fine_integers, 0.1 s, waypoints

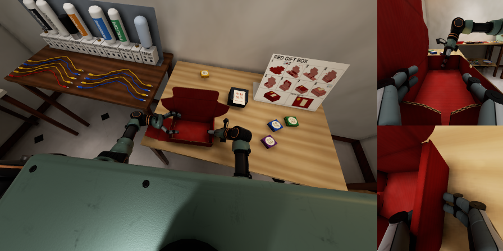R 453 -98 25, 38 42 -82, 15 -91 -40, 13, tips 0 -18 143, 12 13 145, -12 13 144. L 458 114 90, 3 -100 -6, -100 -2 -9, 87, tips 0 53 146, 12 -50 147, -12 -52 147. Base. Camera 116 8 738, 46 5 -89, 12 -99 0
45335,-9804,2462,-26477,-848,-5663,1348,0,-1761,14326,1152,1335,14516,-1151,1259,14369,45793,11400,9025,12351,-13105,12628,8661,0,5277,14570,1152,-5029,14684,-1151,-5159,14677,0,0,0

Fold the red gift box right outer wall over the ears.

45278,-9869,2547,-25324,-1908,-9936,137,0,-806,14023,1152,740,14317,-1152,926,14383,45828,11409,8961,12379,-13024,12599,8547,0,5266,14565,1152,-5028,14679,-1152,-5093,14636,-10,12,-1
